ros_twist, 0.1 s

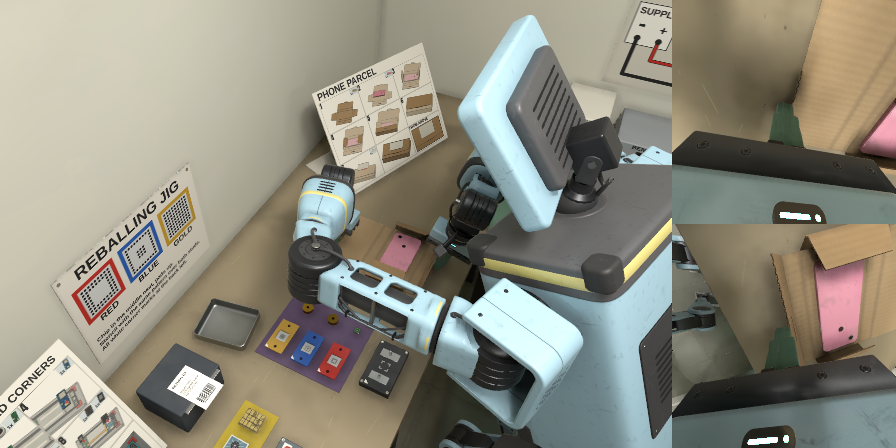R 351 0 40, 22 8 -97, 92 32 24, 0. L 591 122 12, 4 1 -100, -94 -33 -4, 0. Base. Camera -82 732 1017, 51 -47 -72, -67 -74 0

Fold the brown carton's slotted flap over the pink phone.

right_twist: {linear: {x: 0.019, y: 0.003, z: -0.018}, angular: {x: -0.02, y: 0.07, z: -0.04}}
right_gripper: {position: 0.000}
left_twist: {linear: {x: 0.000, y: 0.000, z: 0.000}, angular: {x: 0.00, y: 0.00, z: 0.00}}
left_gripper: {position: 0.000}
cmd_vel: {linear: {x: 0.000, y: 0.000}, angular: {z: 0.00}}
